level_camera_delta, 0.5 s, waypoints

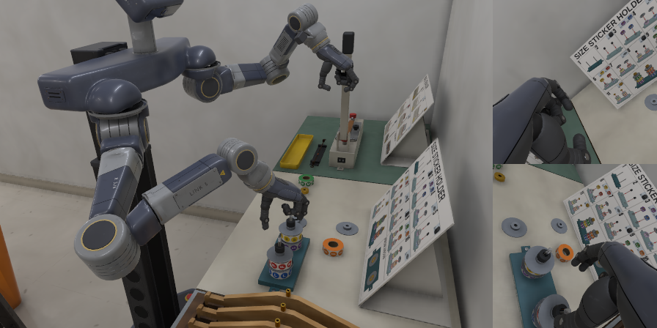R 59 541 771, 0 100 0, 91 0 42, 76, tips 14 1 125, 24 92 125, 6 92 125, -10 41 65, -21 39 59. L 253 328 1102, 0 100 0, -90 0 44, 23, tips 17 -21 107, 17 -74 108, 6 -43 74, -10 -40 66, -22 -39 59. Base. Camera 697, -2 45 89, 100 5 0

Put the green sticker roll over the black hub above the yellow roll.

R557511677500500500501t500500500i500500500m500501500r500500501l501500501 L501500501500500500501i500499500m500500500r500500499l500500499 B500500500
